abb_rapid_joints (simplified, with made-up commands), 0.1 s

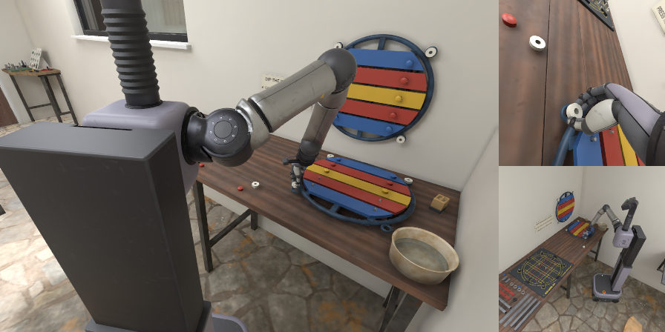R joints 136 48 -10 108 -39 -1 -23, 422 -328 53, -18 -5 -98, 95 27 -19, 23, tips 13 22 104, 19 58 105, 5 57 105, -8 36 47. Torso joints 833. Base. Camera -376 -280 594, 85 14 -51, 17 -99 0
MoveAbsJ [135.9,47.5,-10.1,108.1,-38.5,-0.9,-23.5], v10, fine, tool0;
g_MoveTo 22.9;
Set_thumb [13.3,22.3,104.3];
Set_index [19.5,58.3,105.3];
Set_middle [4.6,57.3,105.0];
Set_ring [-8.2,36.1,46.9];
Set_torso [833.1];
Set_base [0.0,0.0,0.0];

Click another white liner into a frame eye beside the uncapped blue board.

MoveAbsJ [134.8,47.1,-9.8,107.6,-38.4,-0.6,-23.3], v50, fine, tool0;
g_MoveTo 8.2;
Set_thumb [13.3,34.5,101.2];
Set_index [19.0,49.8,103.2];
Set_middle [4.6,52.3,102.9];
Set_ring [-8.1,36.1,46.8];
